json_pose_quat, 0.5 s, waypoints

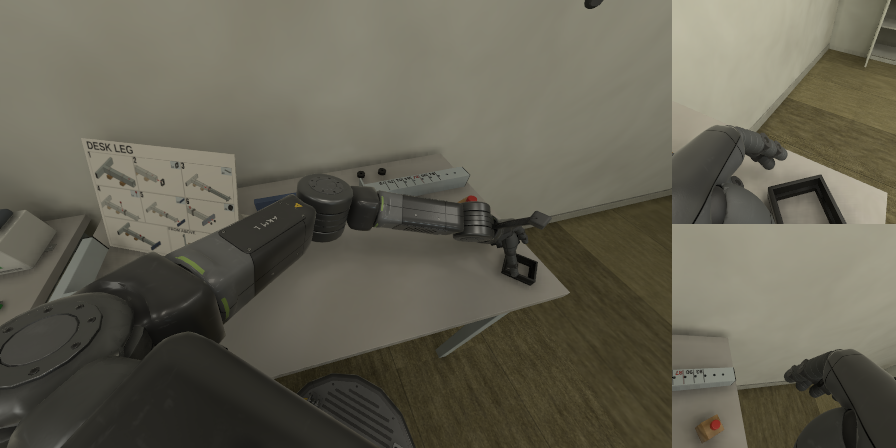R 570 -54 530, 0 0 -100, 100 0 0, 96, tips 15 -12 123, 21 106 124, 4 106 125, -13 107 122, -28 104 102. L 572 -211 60, -8 -65 -76, -99 12 1, 94, tips 15 8 124, 24 -102 125, 6 -102 126, -10 -40 66, -22 -39 59. Base. Head 27 47. Camera 87 35 572, 57 30 -76, 45 -89 -2
{"right": {"position": [0.570, -0.054, 0.530], "rotation": [0.001, -0.707, -0.707, 0.000], "gripper": 0.096, "thumb": [0.015, -0.012, 0.123], "index": [0.021, 0.106, 0.124], "middle": [0.004, 0.106, 0.125], "ring": [-0.013, 0.107, 0.122], "little": [-0.028, 0.104, 0.102]}, "left": {"position": [0.572, -0.211, 0.060], "rotation": [0.262, 0.624, -0.700, 0.229], "gripper": 0.094, "thumb": [0.015, 0.008, 0.124], "index": [0.024, -0.102, 0.125], "middle": [0.006, -0.102, 0.126], "ring": [-0.010, -0.040, 0.066], "little": [-0.022, -0.039, 0.059]}, "base": [0.000, 0.000, 0.000], "head": [0.463, 0.826]}

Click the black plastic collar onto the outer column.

{"right": {"position": [0.570, -0.054, 0.531]}, "left": {"position": [0.576, -0.223, 0.035], "rotation": [0.263, 0.623, -0.699, 0.232], "gripper": 0.084, "thumb": [0.015, 0.004, 0.124], "index": [0.024, -0.097, 0.125], "middle": [0.006, -0.098, 0.126], "little": [-0.021, -0.039, 0.059]}, "head": [0.461, 0.824]}
